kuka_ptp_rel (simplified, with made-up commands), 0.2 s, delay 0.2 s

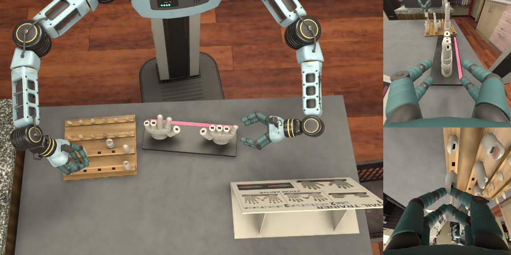R joints 78 63 -84 61 -62 74 -2, 562 -400 131, 19 48 -86, -98 14 -13, 2, tips 19 -8 130, 19 10 131, -19 5 130, -19 -5 130. L joints 65 36 -77 46 142 -88 -16, 534 157 114, -22 -88 -41, -97 24 0, 54, tips 19 35 131, 19 -35 131, -19 -35 131, -19 35 131. Torso joints 718. Base. Camera 994 -103 1445, -35 6 -93, 16 99 0

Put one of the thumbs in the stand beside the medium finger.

R: PTP_REL {A1 2.99, A2 1.00, A3 -0.05, A4 7.69, A5 -3.14, A6 0.28, A7 8.01}
R: GRIP(0.0)
L: PTP_REL {A1 -0.73, A2 0.15, A3 0.06, A4 2.12, A5 -0.17, A6 1.84, A7 0.62}
L: GRIP(54.2)
